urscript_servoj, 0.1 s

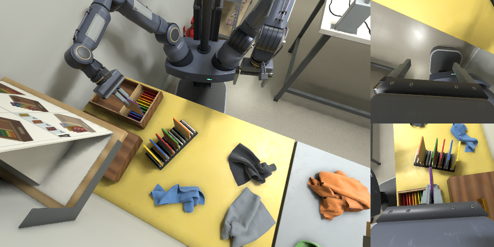R joints 28 26 28 68 2 77 -76, 551 -257 203, 20 54 -82, 94 -34 0, 7. L joints -22 2 -12 104 -20 78 15, 370 231 172, 0 0 -100, 0 -100 0, 110. Torso joints 369. Base. Camera 884 56 801, -41 -10 -91, -16 99 -4
servoj([0.4860, 0.4606, 0.4872, 1.1927, 0.0352, 1.3430, -1.3270]) # right
rq_move(240) # right
servoj([-0.3869, 0.0430, -0.2029, 1.8122, -0.3423, 1.3657, 0.2682]) # left
rq_move(0) # left
set_torso([0.369])
set_base([0.000, 0.000, 0.0000])

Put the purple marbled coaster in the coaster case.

servoj([0.5464, 0.4860, 0.4862, 1.1477, 0.0418, 1.4114, -1.4347]) # right
rq_move(246) # right
